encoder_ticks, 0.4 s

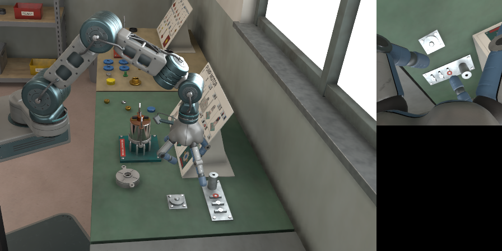R joints 90 -46 32 93 0 56 -34, 364 -459 140, 0 1 -100, 99 -17 -1, 57, tips 0 -33 132, 124 0 138, 0 43 151, -124 0 138. Torso joints 580. Base. Camera -338 -1310 919, 55 66 -50, 80 -60 8
3076,1520,2414,3101,2045,2684,1660,57,0,-33,132,124,0,138,0,43,151,-124,0,138,580,0,0,2048

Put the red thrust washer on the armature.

2969,1698,2583,2866,2050,2746,1893,28,0,-21,127,124,0,138,0,25,127,-124,0,138,581,0,0,2048
